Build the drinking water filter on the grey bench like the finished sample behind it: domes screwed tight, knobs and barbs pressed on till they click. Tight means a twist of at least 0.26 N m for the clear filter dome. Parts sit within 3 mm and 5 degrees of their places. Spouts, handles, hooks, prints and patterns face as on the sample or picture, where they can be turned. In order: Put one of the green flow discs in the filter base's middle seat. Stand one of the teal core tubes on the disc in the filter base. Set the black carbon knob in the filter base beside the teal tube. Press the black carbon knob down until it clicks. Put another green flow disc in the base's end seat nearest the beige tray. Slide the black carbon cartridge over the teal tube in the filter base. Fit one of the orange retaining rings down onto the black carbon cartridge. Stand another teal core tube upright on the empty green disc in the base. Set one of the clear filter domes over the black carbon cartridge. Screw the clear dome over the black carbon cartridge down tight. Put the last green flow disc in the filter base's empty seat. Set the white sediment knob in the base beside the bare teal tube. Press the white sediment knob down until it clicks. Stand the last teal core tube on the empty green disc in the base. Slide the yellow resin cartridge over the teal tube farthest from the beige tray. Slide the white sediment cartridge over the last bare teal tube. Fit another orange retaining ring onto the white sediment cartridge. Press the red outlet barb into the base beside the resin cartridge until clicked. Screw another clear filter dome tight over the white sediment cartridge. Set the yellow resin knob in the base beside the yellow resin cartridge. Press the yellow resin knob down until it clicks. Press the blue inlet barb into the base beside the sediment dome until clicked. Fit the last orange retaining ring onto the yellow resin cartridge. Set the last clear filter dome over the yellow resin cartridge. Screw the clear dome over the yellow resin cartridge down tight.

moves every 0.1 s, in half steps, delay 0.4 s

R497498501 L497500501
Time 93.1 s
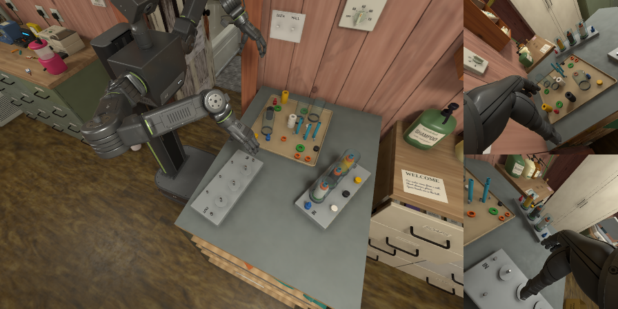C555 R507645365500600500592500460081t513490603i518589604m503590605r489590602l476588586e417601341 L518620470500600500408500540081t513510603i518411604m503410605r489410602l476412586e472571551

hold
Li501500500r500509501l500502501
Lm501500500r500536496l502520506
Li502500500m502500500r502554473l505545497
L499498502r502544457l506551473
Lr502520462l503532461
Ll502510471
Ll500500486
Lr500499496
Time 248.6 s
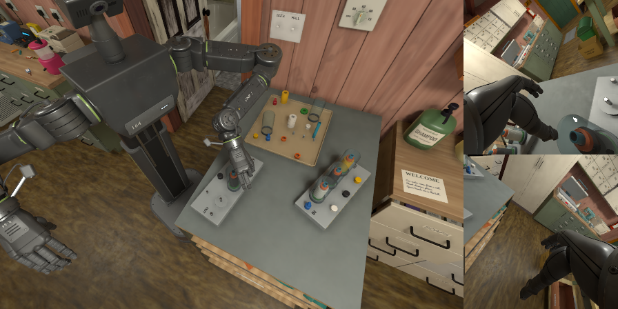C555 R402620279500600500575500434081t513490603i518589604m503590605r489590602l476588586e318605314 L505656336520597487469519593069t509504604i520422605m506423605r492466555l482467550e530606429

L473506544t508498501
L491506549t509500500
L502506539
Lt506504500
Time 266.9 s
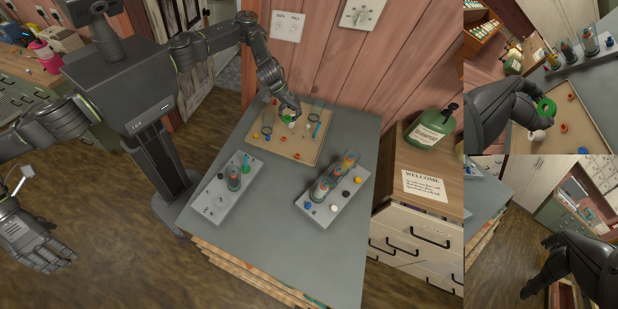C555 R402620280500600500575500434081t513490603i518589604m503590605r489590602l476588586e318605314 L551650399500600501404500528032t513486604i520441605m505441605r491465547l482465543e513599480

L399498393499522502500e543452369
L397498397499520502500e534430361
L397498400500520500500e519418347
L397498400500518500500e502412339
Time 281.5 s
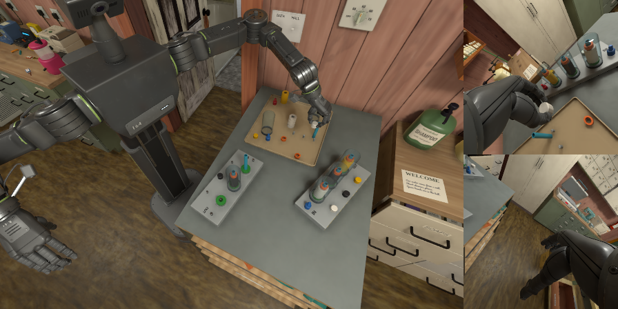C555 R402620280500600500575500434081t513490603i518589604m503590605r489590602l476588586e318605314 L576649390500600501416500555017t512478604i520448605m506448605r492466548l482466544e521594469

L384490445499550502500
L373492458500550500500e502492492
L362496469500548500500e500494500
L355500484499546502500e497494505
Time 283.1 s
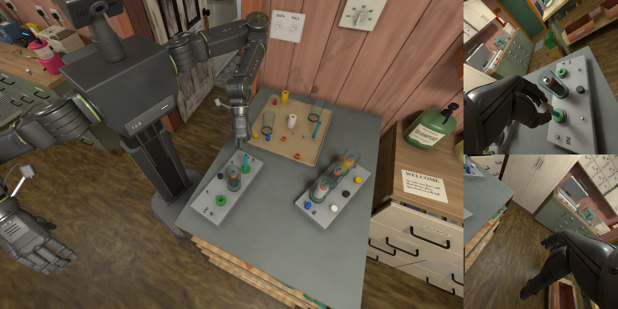C555 R402620279500600500575500434081t513490603i518589604m503590605r489590602l476588586e318605314 L501656373501600500496500600017t512478604i520448605m506448605r492466548l482466544e522597467

L498540503
hold
hold
hold
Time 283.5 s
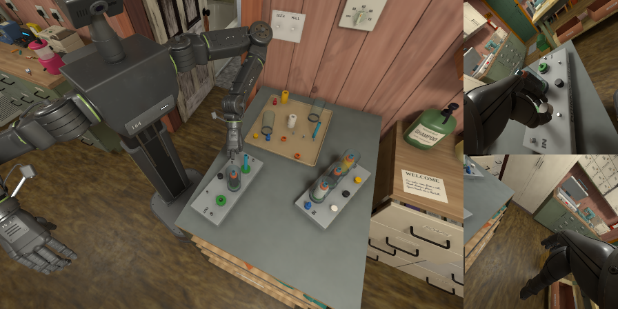C555 R402620279500600500575500434081t513490603i518589604m503590605r489590602l476588586e318605314 L495675375500600500502500600017t512478604i520448605m506448605r492465547l482466544e524604463

hold
hold
hold
hold
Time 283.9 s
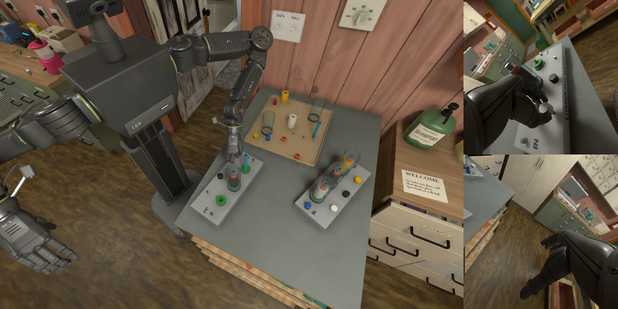C555 R402620279500600500575500434081t513490603i518589604m503590605r489590602l476588586e318605314 L495680376500600500503500600017t513477604i521448605m506448605r491465547l482465543e524606461

hold
L499506502
L499512502
L499520502
L499522502
L499516502
hold
L499502502
hold
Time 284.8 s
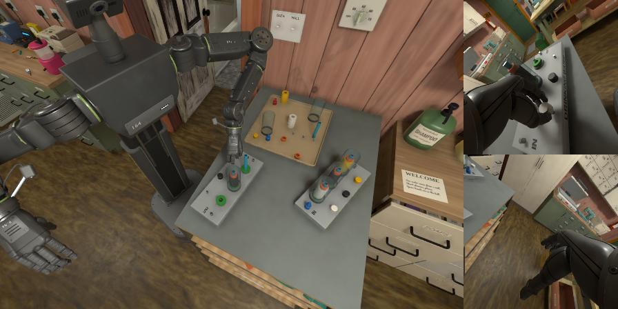C555 R402620279500600500575500434081t513490603i518589604m503590605r489590602l476588586e318605314 L495682375500600500503500600017t513477604i521448605m506448605r491465547l482465543e524607461

hold
L499508502
L499514502
L499514502
hold
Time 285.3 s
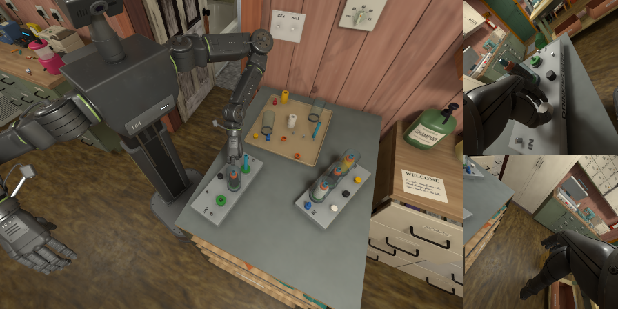C555 R402620279500600500575500434081t513490603i518589604m503590605r489590602l476588586e318605314 L495684375500600500503500600017t513477604i521448605m506448605r491465547l482465543e524608460

hold
hold
Lt501493498i499503499m500504498
L501498503t500501500i500501500m500501500
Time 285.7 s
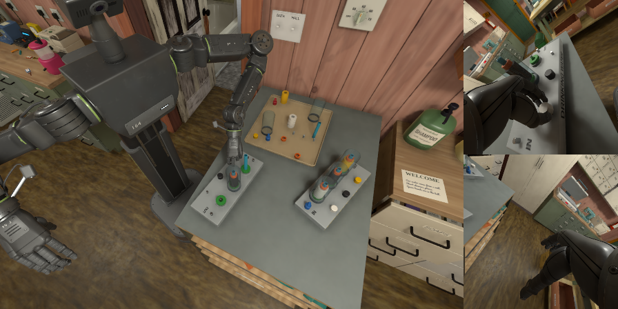C555 R402620279500600500575500434081t513490603i518589604m503590605r489590602l476588586e318605314 L495686375500600500502500600017t513477604i521448605m506448605r491465547l482465543e524609460

Li500499500m500499500
L499496502t500501500i500498500m500498500
L498488503t500501500i500497500m500497500
L498478503t500502500i500497500m500497500
L498472503t500504500i500494500m500495500r500500502l500500502
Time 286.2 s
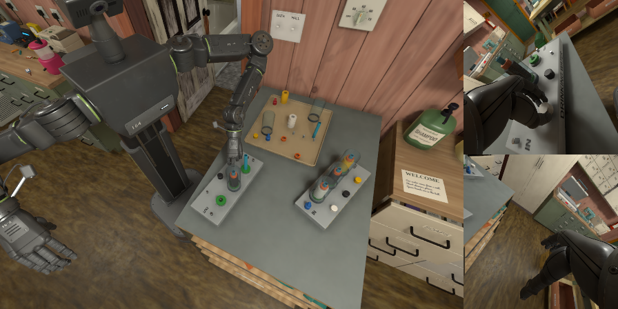C555 R402620279500600500575500434081t513490603i518589604m503590605r489590602l476588586e318605314 L495686375500600500503500600018t513479604i521448605m506447605r491465547l482465543e524609460

L498472503t500502500r500501503l500501503
Lt501500500i499497500r500501506l501502503
Lt500499500l501501504
L499496502t500499500l500500503
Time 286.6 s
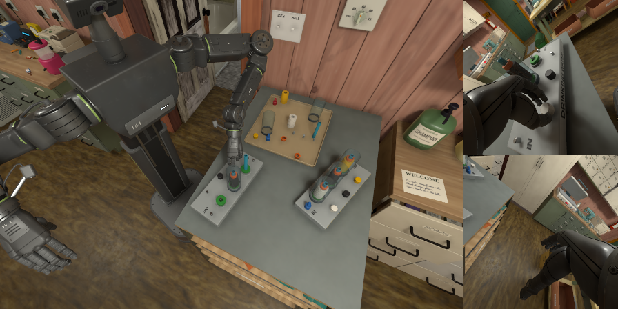C555 R402620279500600500575500434081t513490603i518589604m503590605r489590602l476588586e318605314 L495685376500600500503500600023t512480604i521445606m506444606r491465547l482465543e524608460

Lr500500502
Lr500500502l500500501
Ll501500501
Lt500495500i500506500m500506500l501501501
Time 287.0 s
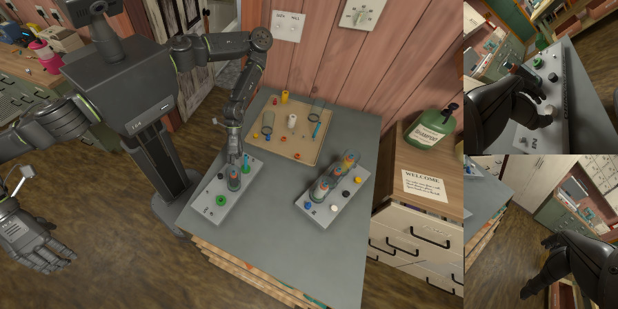C555 R402620279500600500575500434081t513490603i518589604m503590605r489590602l476588586e318605314 L495681376500600500503500600029t513482604i520440606m506440606r491466552l482467547e524607462

Lr500500501
Lt500495500i500506500m500506500l500500501
Lt500496500i500506500m500506500
Lt500496500i500506500m500506500
Lt500496500i500506500m500506500
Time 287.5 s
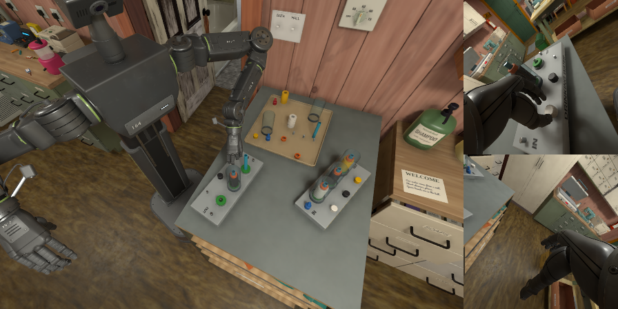C555 R402620279500600500575500434081t513490603i518589604m503590605r489590602l476588586e318605314 L495681376500600500503500600023t513479604i520443606m506443606r491466555l482467550e524607462

Lt500496500i500506500m500506500
Lt500496500i500506500m500506500
Lt500495500i500505499m500505499
Lt500495500i500504499
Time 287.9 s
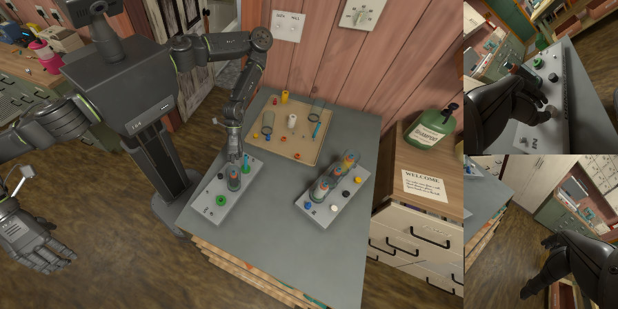C555 R402620279500600500575500434081t513490603i518589604m503590605r489590602l476588586e318605314 L495681376500600500503500600011t513474604i520451606m506451606r491466555l482467550e524607462

L499504502t500495500
L499512502t500495500
L499518502t500496498i499502499m499502499
L501520503t501491496i498505498m499505498r500500498l500500498
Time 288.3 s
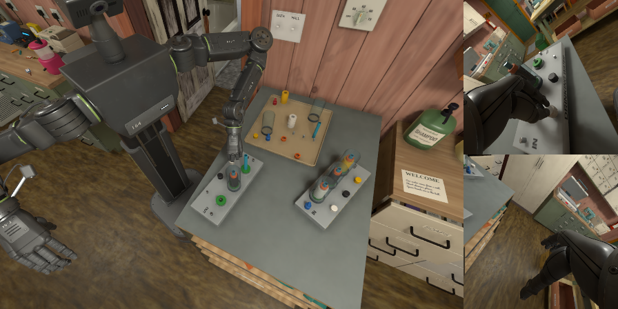C555 R402620279500600500575500434081t513490603i518589604m503590605r489590602l476588586e318605314 L495681376500600500503500600000t513469605i520458605m506457605r491466555l482467550e524607462

L502518504t500493497i499504498m499504498l501500498
Lt500494498i499503499m500503499r500500497
Lt501490497i499505498m500504498l501500498
Lt501488496m500504498r500500498
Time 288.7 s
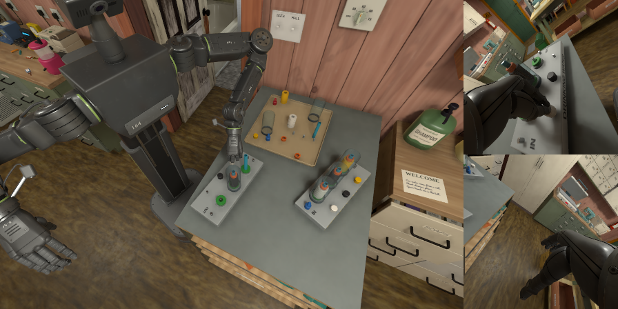C555 R402620279500600500575500434081t513490603i518589604m503590605r489590602l476588586e318605314 L495683376500600500503500600000t513466604i520458605m505458605r491466555l482467550e524608461

Lr500500498l500500498
Li498505498r500500498l500500498
Lt501490496
L501504503t500497498i500499500m500498500l501500500
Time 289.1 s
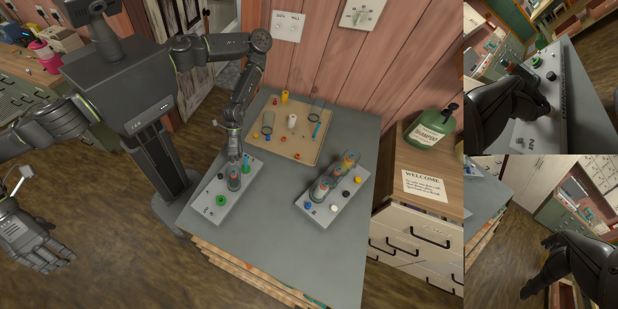C555 R402620280500600500575500434081t513490603i518589604m503590605r489590602l476588586e318605314 L495684376500600500503500600000t513465604i520459605m505460604r491466553l482467548e524608461

L501496503t500510500i501489501m500487501r500500502l500500501
L501478503t500519501i501482501m501482501l500500504
L499454502t500518501i500479500m500481500e501470510
L499418502r500500502l500500503e496458518
L500390500m499495500e493448526
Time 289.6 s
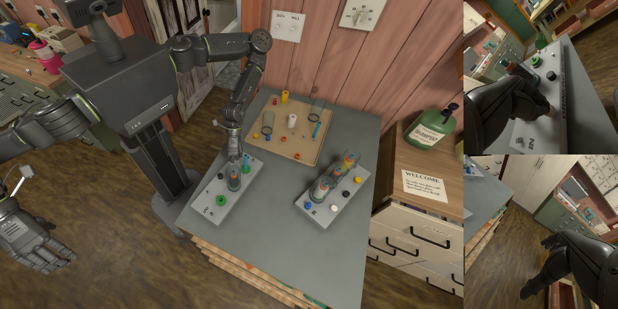C555 R402620279500600500575500434081t513490603i518589604m503590605r489590602l476588586e318605314 L495684376500600500503500600000t513465604i520459605m506458605r492466551l482467546e524608461

Re500500500 L514374497500496500500i500498500r500500502e487446532
L534378490500492500500r500500502
L567400482500488500500
L597428475500486500500
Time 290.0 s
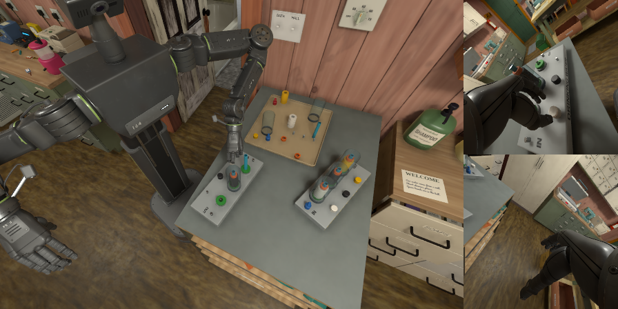C555 R402620279500600500575500434081t513490603i518589604m503590605r489590602l476588586e318605314 L495676376500600500502500600032t513483604i520438605m506438605r492466553l482467550e524605462

L621454475499486502500
L633474478499484502500
L638488486500484500500
L640496494500482500500e506494487
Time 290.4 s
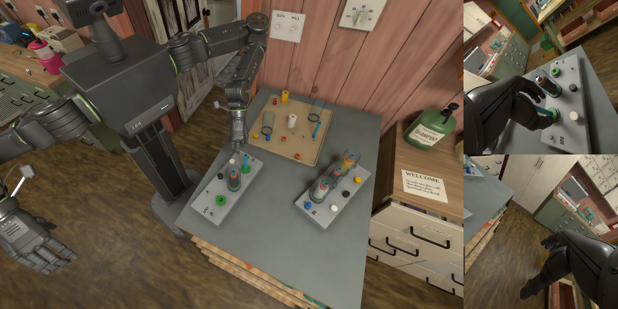C555 R402620279500600500575500434081t513490603i518589604m503590605r489590602l476588586e318605314 L502657374501600500498500600034t513484604i520437605m505438605r492466555l482467550e522597467

L641502504499482497500e505494489
L640504516499482497500e505496489
L639506529499482497500
L636506541501482498500
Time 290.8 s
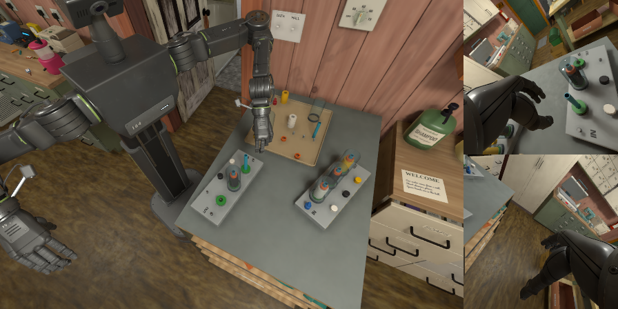C555 R402620279500600500575500434081t513490603i518589604m503590605r489590602l476588586e318605314 L523653370499600500490500599034t513484604i520437605m505438605r492466556l482467550e522595467

L632508553501480498500
L627510564501480498500
L620508576499480497500
L614508586501482498500
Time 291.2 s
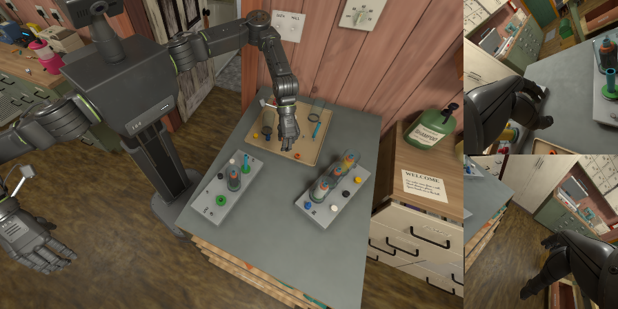C555 R402620279500600500575500434081t513490603i518589604m503590605r489590602l476588586e318605314 L546653372499600500480500598034t513484604i520437605m505438605r492466556l482467550e523594465

L606508595501482498500e493506512
L599508603501482498500e494506513
L593512609501482498500e494508513
L584518612501484498500e493510512
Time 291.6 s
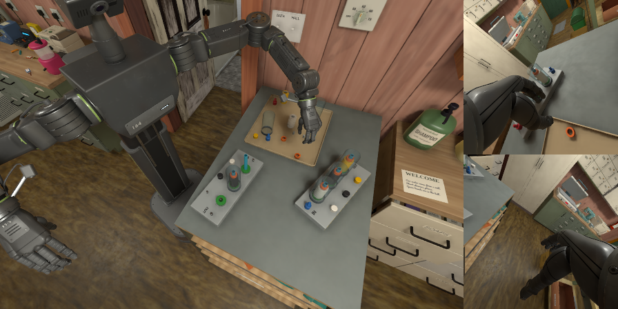C555 R402620279500600500575500434081t513490603i518589604m503590605r489590602l476588586e318605314 L566655382499600500470500595034t513484604i520437605m505438605r492466556l482467550e522596466

L573532610501484498500
L560546600501486498500
L541554574501488498500
L524554545
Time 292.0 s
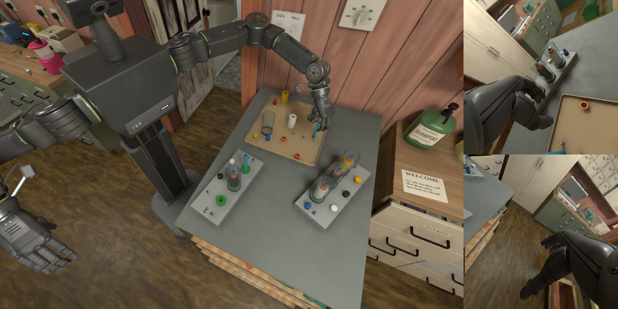C555 R402620280500600500575500434081t513490603i518589604m503590605r489590602l476588586e318605314 L583656398500600500461500592034t513484604i520437605m505438605r492466556l482467550e521597468

L511540521501494498500
hold
L499508502500498500500
L497500501
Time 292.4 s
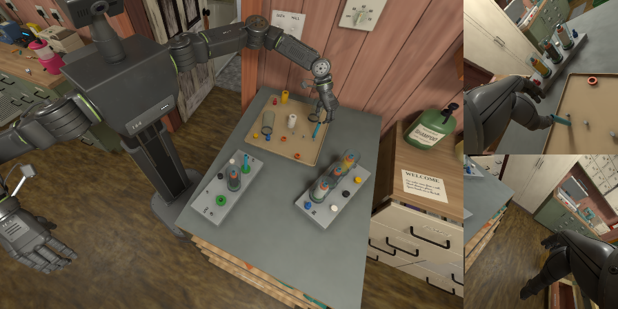C555 R402620280500600500575500434081t513490603i518589604m503590605r489590602l476588586e318605314 L592663413500600500454500589034t513484604i520437605m505438605r492466556l482467550e521600469

hold
hold
hold
hold
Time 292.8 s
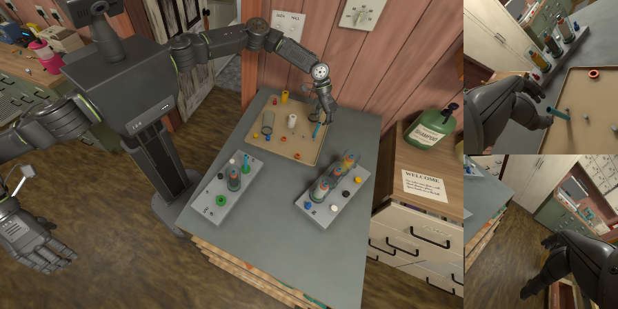C555 R402620280500600500575500434081t513490603i518589604m503590605r489590602l476588586e318605314 L593668415500600500452500588034t513484604i520437605m505438605r492466556l482467550e521601468

L497498501
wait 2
L497510501t500495500i500504500m500505500
L497522501
L497530501t500495500i500504500m500505500
L497530501t500496500i500504500m500505500
L498526499t500496500i500504500m500505500
L497522501t500496500i500504500m500505500
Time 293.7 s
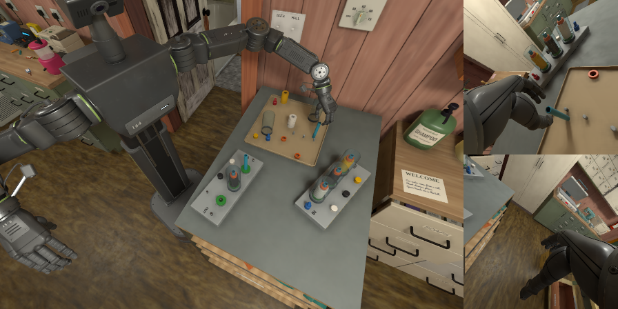C555 R402620280500600500575500434081t513490603i518589604m503590605r489590602l476588586e318605314 L593668415500600500452500588030t513482604i520439605m505440605r492466556l482467550e521601468

L497514501t500496500i500504500m500505500
Lt500496500i500504500m500505500
Lt500496500i500504500m500505500
Lt500496500i500504500m500505500
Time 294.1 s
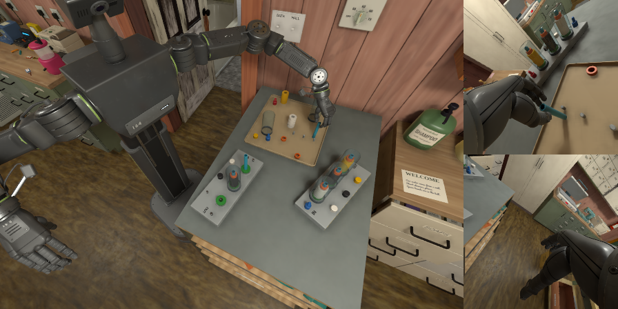C555 R402620280500600500575500434081t513490603i518589604m503590605r489590602l476588586e318605314 L593673415500600500452500588019t513477604i520444605m505446605r492466556l482467550e522603467

Lt499500500i500504500m500501500
Lt500501500i500505500m500500499
Li500505500
Li500505500
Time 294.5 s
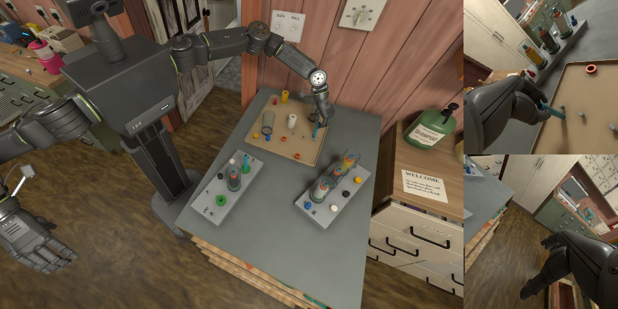C555 R402620280500600500575500434081t513490603i518589604m503590605r489590602l476588586e318605314 L593675415500600500452500588010t513473605i520449605m505451606r492466556l482467550e522604467

Lt500496499i499501500m500501500
Lt500491498i499501499m500503499r500500499l500500499
L499484502t501489497i499502498m500504498r500500497l501500498
L499458502t501489497i499504498m500505498
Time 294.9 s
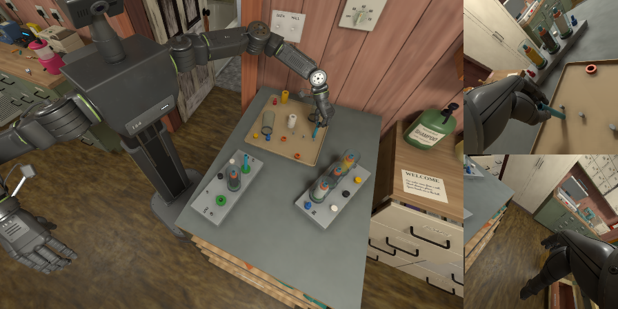C555 R402620280500600500575500434081t513490603i518589604m503590605r489590602l476588586e318605314 L593675415500600500452500588009t513474605i520454606m505451605r492466556l482467550e522604467

L498424499t501491497i499505498l501500498
L497392501r500500498l501500498
Re501498498 L494370499m499506497r500500498e487460525
L489360495t500491497r500500498l500500498
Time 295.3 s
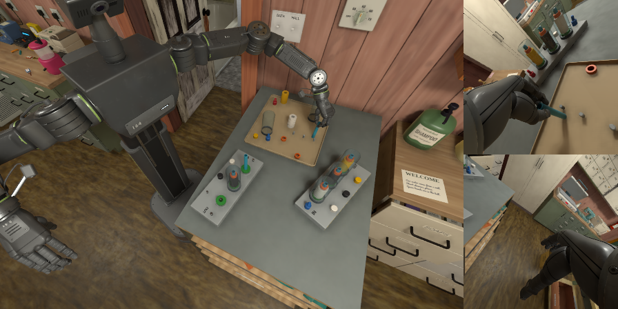C555 R402620280500600500575500434081t513490603i518589604m503590605r489590602l476588586e318605314 L593674415500600500452500588007t513472604i520453605m505451605r492466554l482467549e522604467

L475362483t500489497m500507497r500500498l500500498
L456372468t500488496i498506498m500507497r500500498
L434390450t501487496r500500498l500500498
L414410438r500499498
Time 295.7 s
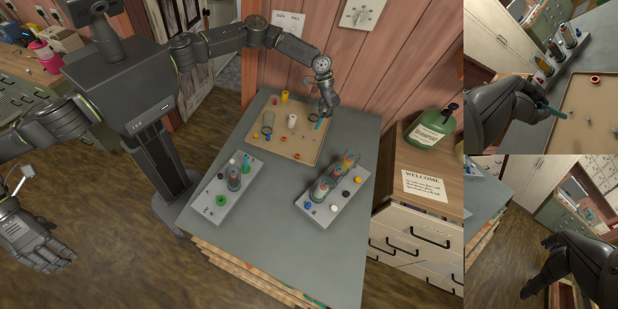C555 R402620280500600500575500434081t513490603i518589604m503590605r489590602l476588586e318605314 L593657414500600500452500588006t513471604i520454605m505452605r492466551l483467547e520599470

L400432427l500499499
L390450419
L386464414
L385476413t500488496r500499499l500499499
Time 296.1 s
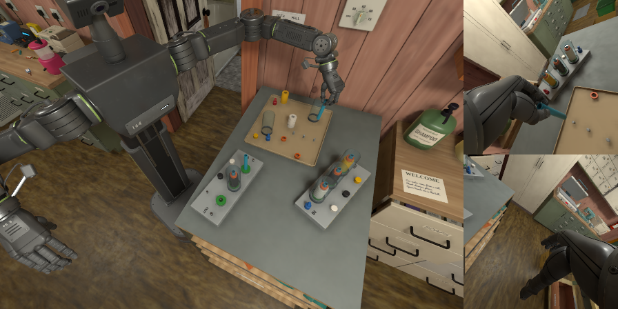C555 R402620280500600500575500434081t513490603i518589604m503590605r489590602l476588586e318605314 L586637409500600500452500588006t513471604i519454605m505452605r492467549l482467544e518595474

L383486412e506482487
L381492411e513480480
L380496412
L380498412r499499499
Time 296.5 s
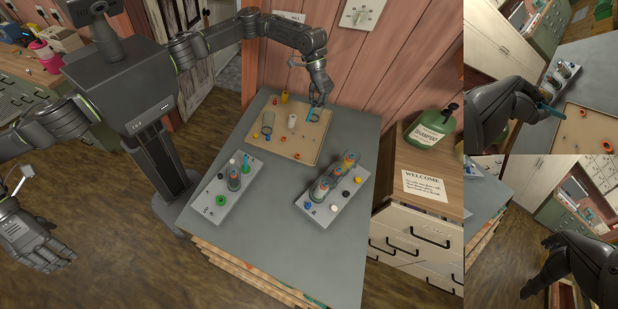C555 R402620280500600500575500434081t513490603i518589604m503590605r489590602l476588586e318605314 L569629396501600501452500588006t513471604i519454605m505452605r492466548l482466544e516594477

L382500413
L383500412
L385500413e530462424
L382500413
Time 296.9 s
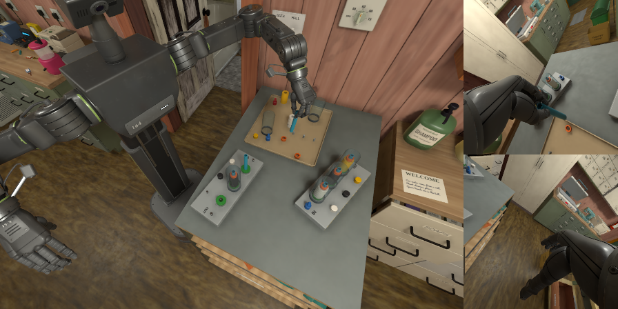C555 R402620280500600500575500434081t513490603i518589604m503590605r489590602l476588586e318605314 L550628382501600501452500588006t513471604i519454605m505452605r492465547l482465543e517591474

L384500414
L384504414
L384508414e521464382
L384514414e512464369
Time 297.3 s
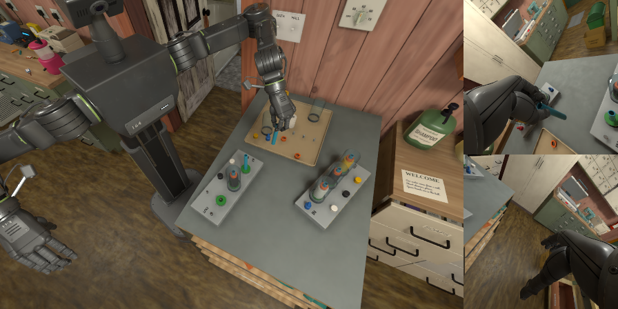C555 R402620279500600500575500434081t513490603i518589604m503590605r489590602l476588586e318605314 L532628367500600501452500588006t513471604i519454605m505452605r491464547l482465543e522587465

L385522416e505470362
L387532417e496480357
L391546421e490496355
L400564427e484514359
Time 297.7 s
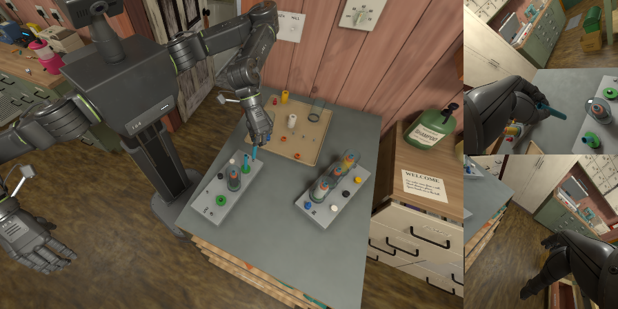C555 R402620279500600500575500434081t513490603i518589604m503590605r489590602l476588586e318605314 L513628353500600501452500588006t513471604i519454605m505452605r491464547l482465543e526581448

L416582439e483534375
L436602456e484552396
L458604472t499488496m500508496
L477594488
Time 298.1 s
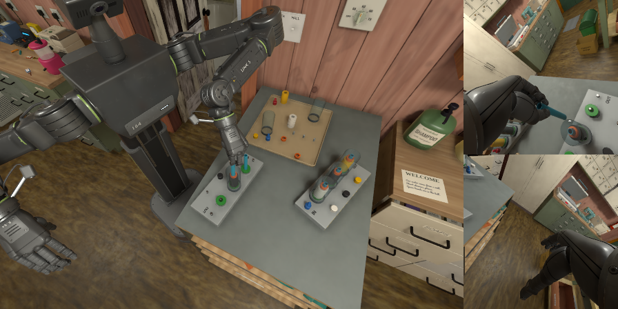C555 R402620279500600500575500434081t513490603i518589604m503590605r489590602l476588586e318605314 L496634339500600501452500588006t513471604i519454605m505452605r491464547l482465543e527576425

L490568496
L496538502
Lt500492498i500503499m499506497
hold
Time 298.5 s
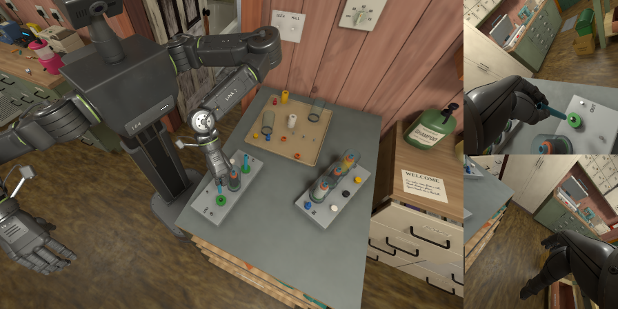C555 R402620279500600500575500434081t513490603i518589604m503590605r489590602l476588586e318605314 L485650331500600501452500588006t512471604i519454605m505452605r491464547l482465543e524583407

hold
hold
hold
hold
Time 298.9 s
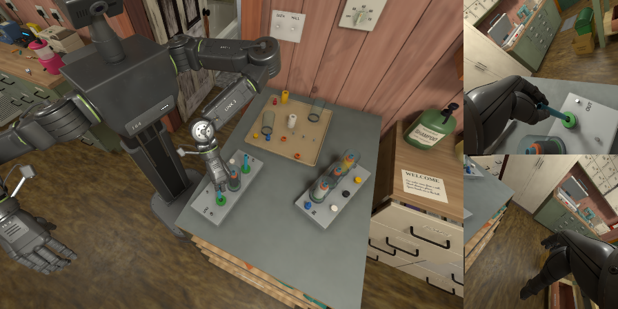C555 R402620279500600500575500434081t513490603i518589604m503590605r489590602l476588586e318605314 L485656331500600500452500588006t512472605i520454605m505452605r491464547l482465543e524589403

L501498506
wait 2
L502500504
L501500503
hold
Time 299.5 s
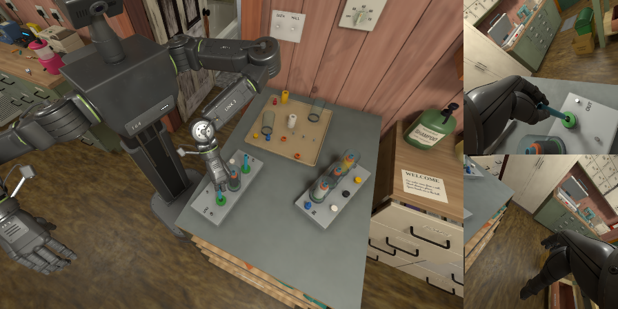C555 R402620279500600500575500434081t513490603i518589604m503590605r489590602l476588586e318605314 L485656331500600500452500588006t512472605i520454605m505452605r491464547l482465543e524589404

hold
L499506502t501489497i499504499m500507497
L499514502t502488496i499504498
L501518503
L501516503
L501514503
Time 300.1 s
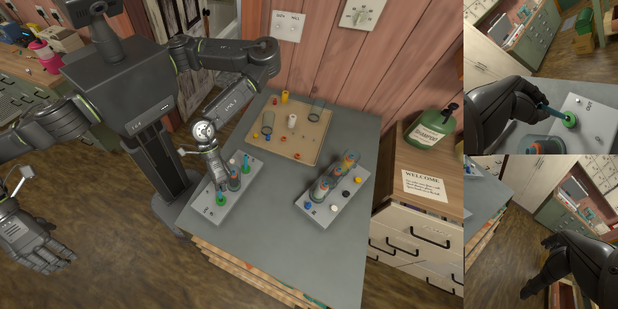C555 R402620279500600500575500434081t513490603i518589604m503590605r489590602l476588586e318605314 L485657331500600500452500588006t512472605i520454605m505452605r491464547l482465543e524589404

L501514503
L501514503
L502516504t500489496i499505498m500508496
Lt500487495i499506498m500509495
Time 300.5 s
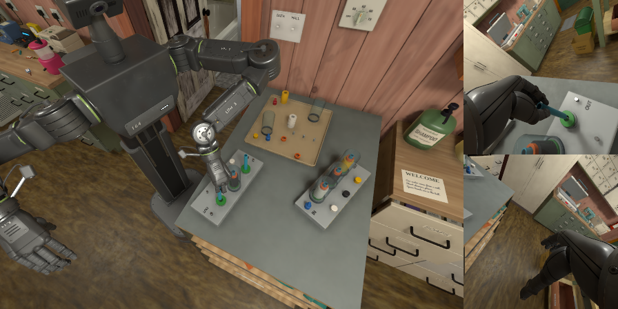C555 R402620279500600500575500434081t513490603i518589604m503590605r489590602l476588586e318605314 L485659331500600500452500588005t513471604i520454605m505452605r491464547l482465543e524591403

Lt500485494i498506498
Lt500483494m500509496
hold
Lt500484494
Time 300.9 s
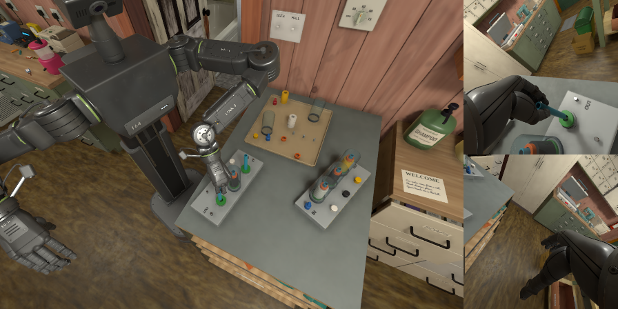C555 R402620279500600500575500434081t513490603i518589604m503590605r489590602l476588586e318605314 L485661331500600500452500588005t513471604i520455604m505452605r491464547l482465543e524592403

hold
L500502504
L500494504t500485495m499509496
L500490504
L502490504t499486496i499506498e501486503
L505490503t499492498i499504499m500507497
hold
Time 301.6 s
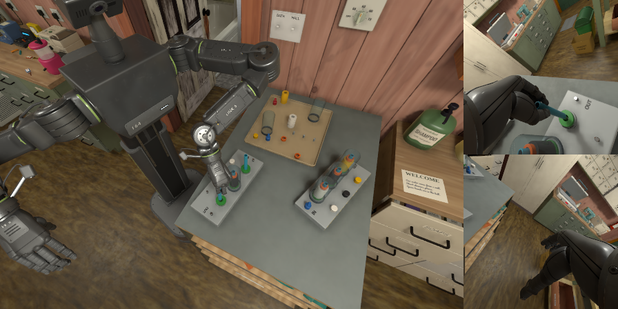C555 R402620279500600500575500434081t513490603i518589604m503590605r489590602l476588586e318605314 L485661331500600500452500588005t513471604i520454605m505452605r491464547l482465543e524592403

L502496504i499503499m501506497
Lt499490497
hold
hold
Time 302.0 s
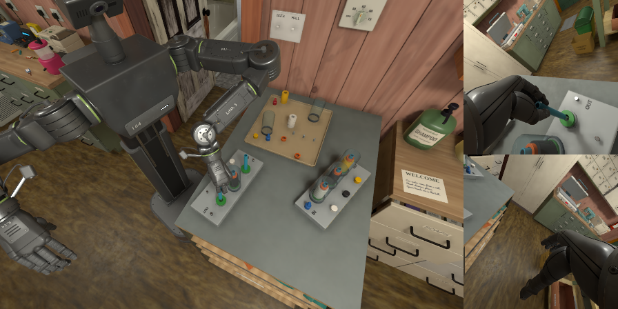C555 R402620279500600500575500434081t513490603i518589604m503590605r489590602l476588586e318605314 L485660331500600500452500588005t512471605i520454605m504452605r491464547l482465543e524591404

L499502502
L499506502
L499510502
L499512502
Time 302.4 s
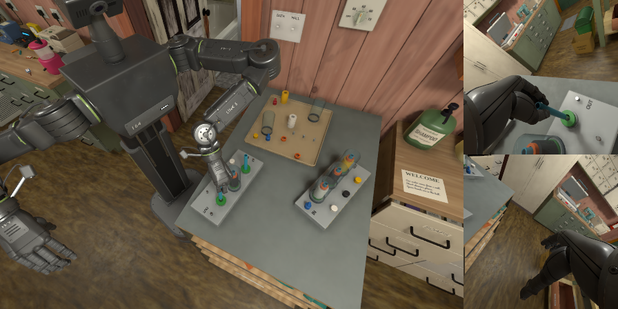C555 R402620279500600500575500434081t513490603i518589604m503590605r489590602l476588586e318605314 L486660331500600500452500588006t512472605i520454605m505452605r491464547l482465543e524590404

L499512502t501491497
L498512503
L497514505
L497512505t501489497m499507497
